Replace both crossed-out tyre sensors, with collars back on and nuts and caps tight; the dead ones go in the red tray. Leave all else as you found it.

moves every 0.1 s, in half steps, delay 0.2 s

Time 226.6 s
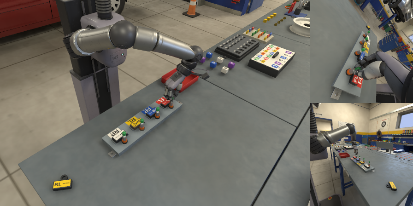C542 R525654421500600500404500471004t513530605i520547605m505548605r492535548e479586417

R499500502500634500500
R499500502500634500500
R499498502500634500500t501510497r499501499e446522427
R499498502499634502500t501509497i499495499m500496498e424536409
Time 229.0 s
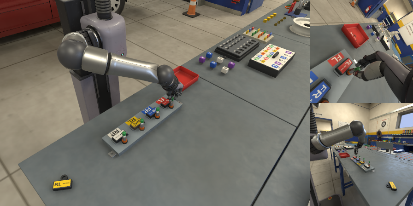C542 R524654420500600500551500586013t513526605i521552606m505552605r491536547e446591390

R499498504500366500500r500499504
R499498504500366500500r500499504
R498498503501366503500r500499504
R499498502499366502500t500501500
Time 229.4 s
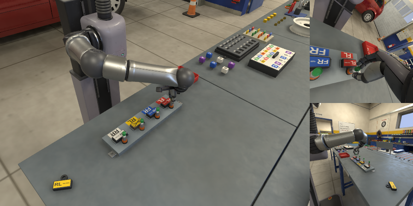C542 R525654420501600500466500594021t512522605i520556606m505556605r491534553e463598397

R499498502499366502500
R501498503500366500500e552476562
R499498504499366502500e539444568
R499496502499366502500e524422567
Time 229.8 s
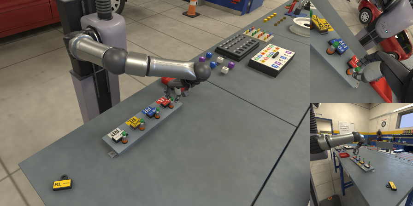C542 R525654420500600500413500549021t513523605i520556606m505556605r491534555e476599407

R499496502499368502500e506422555
R497496501500368500500e491422542
R497498501500366500500
R497500501500366500500
